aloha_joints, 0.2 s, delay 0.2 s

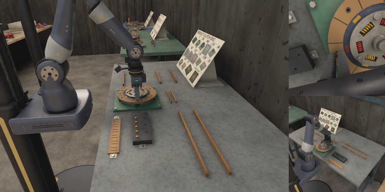R joints -5 30 111 0 39 5, 406 32 63, 1 0 -100, 0 100 0, 7. Torso joints 538. Base. Camera 386 -814 498, 6 89 -46, 100 -8 -3
[-0.091, 0.518, 1.931, 0.003, 0.687, 0.091, 0.07, 0.538, 0.000, 0.000, 0.000]

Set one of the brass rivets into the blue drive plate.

[-0.091, 0.545, 1.936, 0.003, 0.655, 0.092, 0.00, 0.538, 0.000, 0.000, 0.000]
